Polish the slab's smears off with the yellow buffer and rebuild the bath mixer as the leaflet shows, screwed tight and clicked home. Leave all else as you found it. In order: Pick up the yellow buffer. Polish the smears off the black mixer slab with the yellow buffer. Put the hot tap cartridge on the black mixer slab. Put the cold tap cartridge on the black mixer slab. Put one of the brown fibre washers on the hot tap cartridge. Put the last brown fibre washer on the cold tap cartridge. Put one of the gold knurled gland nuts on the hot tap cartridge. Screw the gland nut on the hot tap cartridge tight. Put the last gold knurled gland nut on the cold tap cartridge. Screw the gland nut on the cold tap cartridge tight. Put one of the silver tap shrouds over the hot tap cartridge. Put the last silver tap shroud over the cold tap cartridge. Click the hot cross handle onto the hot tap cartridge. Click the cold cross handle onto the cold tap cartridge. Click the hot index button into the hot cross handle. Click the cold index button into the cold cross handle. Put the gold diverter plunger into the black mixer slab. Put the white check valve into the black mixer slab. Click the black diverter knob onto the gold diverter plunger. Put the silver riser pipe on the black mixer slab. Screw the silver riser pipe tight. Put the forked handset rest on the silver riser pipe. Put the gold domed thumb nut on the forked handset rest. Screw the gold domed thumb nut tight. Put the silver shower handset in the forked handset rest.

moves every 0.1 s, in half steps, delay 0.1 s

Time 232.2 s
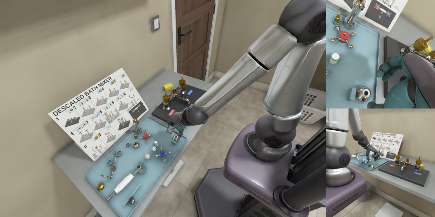C545 R501651361500600500442500582047t515516624i524578625m507578625r490540567l479539560e572528340

hold
R501526498
R501552498e443518534
R501572498e419526546
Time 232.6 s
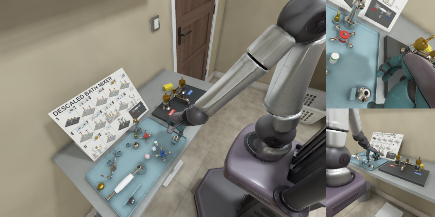C545 R501653361500600500442500582047t515516624i524578625m507578625r490540567l479539560e572528340

R502574501e416532546
R503562500
R503546500
R503524500
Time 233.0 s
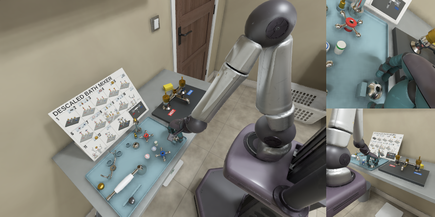C545 R501665361500600500442500582047t515516624i524578625m507578625r490540567l479539560e558533347

hold
hold
R503502500500500500500
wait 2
Rt500506500i500495500m500495500
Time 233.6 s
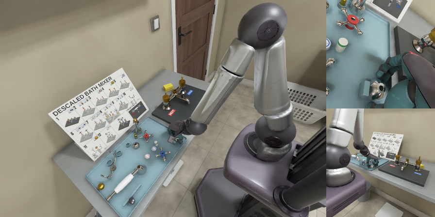C545 R501666361500600500442500582047t515516624i524578625m506578625r490540567l479539560e555534349

hold
hold
Rt500505500i500495500m500495500
hold
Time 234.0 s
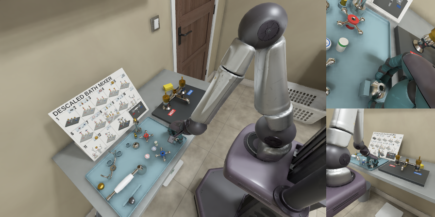C545 R501666360500600500442500582040t515519624i524573625m506573625r490540567l479539560e555534349

Rt500499500i500495500m500495500
Rt500499500i500495500m500501500
Ri500495500m500501500
Ri500495500
Rt500504500i500499500m500498500r500500499l500500499
